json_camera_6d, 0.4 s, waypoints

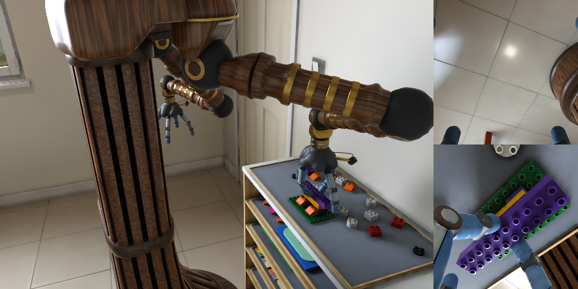R 350 166 1249, 4 91 42, -95 17 -27, 24, tips 0 -22 177, 116 0 177, 0 22 178, -115 0 177. L -245 -66 1960, 4 91 42, 99 1 -11, 195, tips 0 110 179, 110 0 179, 0 -110 179, -110 0 179. Base. Camera 767, -4 -91 -42
{"right": {"position": [0.350, 0.166, 1.249], "rotation": [0.311, 0.388, -0.867, -0.949, 0.169, -0.265], "gripper": 0.024, "thumb": [0.000, -0.022, 0.177], "index": [0.116, 0.000, 0.177], "middle": [0.000, 0.022, 0.178], "ring": [-0.115, 0.000, 0.177]}, "left": {"position": [-0.245, -0.066, 1.960], "rotation": [0.106, -0.417, 0.903, 0.994, 0.007, -0.113], "gripper": 0.195, "thumb": [0.000, 0.110, 0.179], "index": [0.110, 0.000, 0.179], "middle": [0.000, -0.110, 0.179], "ring": [-0.110, 0.000, 0.179]}, "base": [0.000, 0.000, 0.000]}

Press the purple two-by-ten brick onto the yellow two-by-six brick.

{"right": {"position": [0.351, 0.166, 1.248], "rotation": [0.311, 0.388, -0.868, -0.949, 0.168, -0.266], "gripper": 0.029, "thumb": [0.000, -0.025, 0.177], "index": [0.116, 0.000, 0.177], "middle": [0.000, 0.024, 0.178], "ring": [-0.115, 0.000, 0.177]}, "left": {"position": [-0.245, -0.067, 1.960], "rotation": [0.106, -0.417, 0.903, 0.994, 0.009, -0.113], "gripper": 0.195, "thumb": [0.000, 0.110, 0.179], "index": [0.110, 0.000, 0.179], "middle": [0.000, -0.110, 0.179], "ring": [-0.110, 0.000, 0.179]}, "base": [0.000, 0.000, 0.000]}
